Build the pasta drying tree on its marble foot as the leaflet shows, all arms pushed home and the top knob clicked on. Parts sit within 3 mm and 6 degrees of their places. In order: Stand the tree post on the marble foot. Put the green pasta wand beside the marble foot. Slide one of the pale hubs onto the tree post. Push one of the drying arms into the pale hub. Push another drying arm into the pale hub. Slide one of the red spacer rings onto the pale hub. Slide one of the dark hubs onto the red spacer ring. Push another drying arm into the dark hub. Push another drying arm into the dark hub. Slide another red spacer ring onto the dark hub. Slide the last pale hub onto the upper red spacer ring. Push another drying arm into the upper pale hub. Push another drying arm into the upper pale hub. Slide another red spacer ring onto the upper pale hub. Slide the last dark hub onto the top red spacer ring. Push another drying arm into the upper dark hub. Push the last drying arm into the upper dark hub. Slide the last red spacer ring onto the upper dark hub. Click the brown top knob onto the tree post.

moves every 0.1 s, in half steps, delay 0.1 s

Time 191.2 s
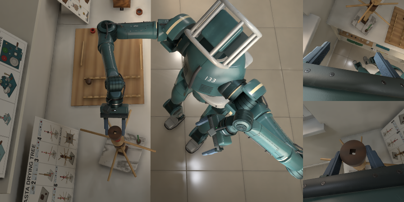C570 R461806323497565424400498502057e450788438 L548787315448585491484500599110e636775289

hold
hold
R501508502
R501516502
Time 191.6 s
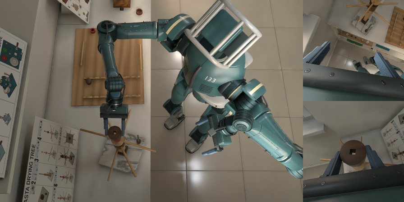C570 R461807323497565424400498502057e450788438 L548787315448585491484500599110e636775289

R501522502
R501526502
R501526502
R500526500
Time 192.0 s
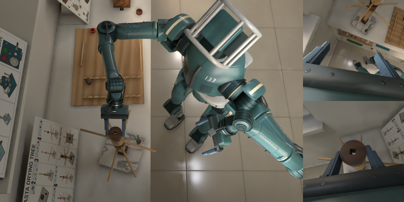C570 R461812324497565424400498502057e449790439 L548787315448585491484500599110e636775289

R498522501
R500518500
R500510500
hold
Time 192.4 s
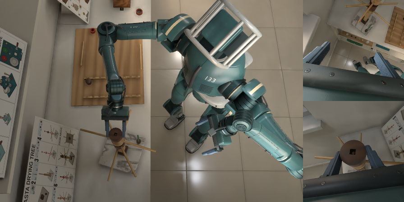C570 R461816324497565424400498502057e449792439 L548787315448585491484500599110e636775289

hold
hold
R500508500
R500520500
R500534500
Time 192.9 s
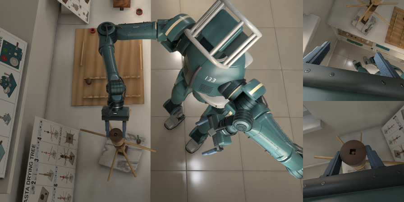C570 R461817324497565424400498502057e449793439 L548787315448585491484500599110e636775289

R500540500
R500534500
R500524500
R500512500
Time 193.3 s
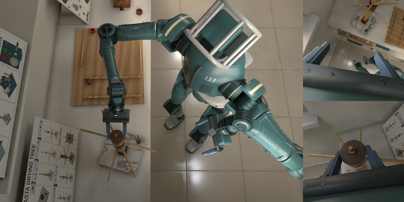C570 R461825324497565424400498502057e449797440 L548787315448585491484500599110e636775289

R500504500500500500514
hold
hold
R500500500
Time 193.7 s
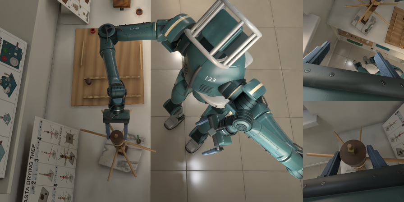C570 R461826324497565424400498502071e449797440 L548787315448585491484500599110e636775289

hold
hold
R500488515
R501474532
R500454556
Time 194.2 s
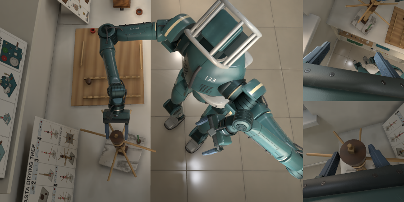C570 R461825325497565424400498502071e449797441 L548787315448585491484500599110e636775289

R499442576500502500460e501470569
R487462588504516500460e506472576
R471494590510532498460e510482570
R454528593514550496463
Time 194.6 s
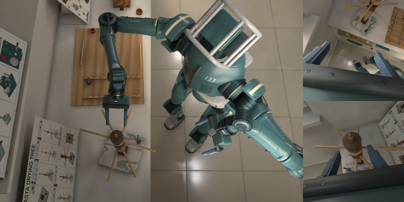C570 R459815342491566425401498510056e451791458 L548787315448585491484500599110e636775289

R444550593516560496500
R438562600518566492500
R439562602518568490500
R440560601517568489500
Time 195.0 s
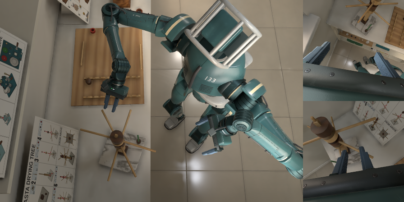C570 R448825362466574442414499550023e453793468 L548787315448585491484500599110e636775289

R445562601514568488500
R444562604514568486500e513504536
R446560603511568485500
R447558600508568484500
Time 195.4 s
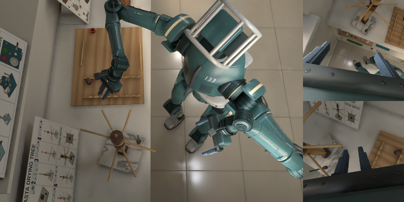C570 R437838384452583471447500585023e456794476 L548787315448585491484500599110e636775289

R451560601507566482500
R453560600505566481500
R454558597503566481500
R454556597501566482500
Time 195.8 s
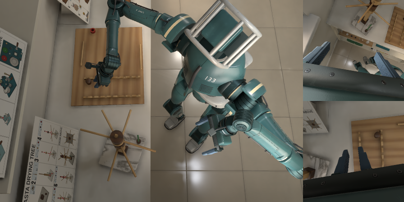C570 R427850405455589497493500600023e460796482 L548787315448585491484500599110e636775289

R456556597499566481500
R456556597495566483500
R456556592493566483500
R454558593491568484500
